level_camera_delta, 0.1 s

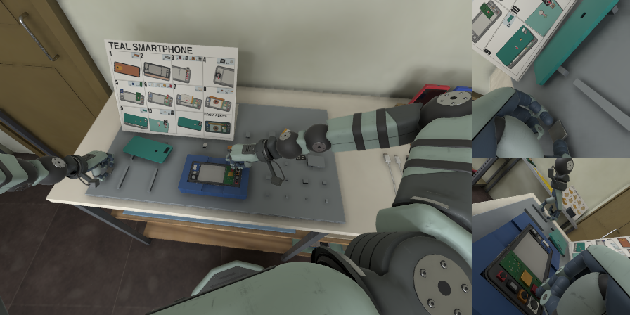R -8 574 334, -30 95 7, -93 -31 18, 0, tips 18 37 68, 15 38 104, 5 37 62, -8 34 56. L -425 619 344, 0 100 1, -15 1 -99, 12, tips 14 -22 90, 14 -57 92, 5 -36 63, -8 -33 55. Base. Head -18 57. Camera 630, 0 84 54, 100 0 0

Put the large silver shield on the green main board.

R504517499499500497500t499501500i499503501m500499501r500500500 L500501502500500500499t500499500i500501500m500499500r500500500 E501500
